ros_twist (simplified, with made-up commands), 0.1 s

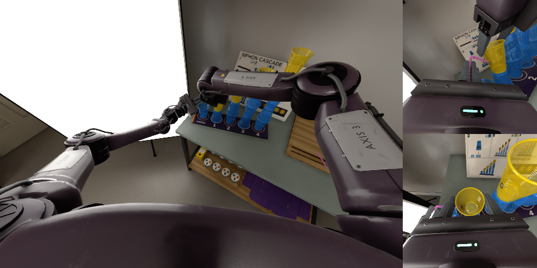R 694 -38 940, 72 -24 -65, -31 -95 0, 69. L 707 52 926, 67 -74 9, -61 -61 -49, 3. Base. Camera 129 8 1418, 56 5 -83, 9 -100 0

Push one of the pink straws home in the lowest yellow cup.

right_twist: {linear: {x: 0.000, y: 0.000, z: 0.000}, angular: {x: 0.00, y: 0.00, z: 0.00}}
right_gripper: {position: 0.068}
left_twist: {linear: {x: -0.003, y: -0.014, z: -0.008}, angular: {x: 0.00, y: 0.00, z: 0.00}}
left_gripper: {position: 0.000}
cmd_vel: {linear: {x: 0.000, y: 0.000}, angular: {z: 0.00}}
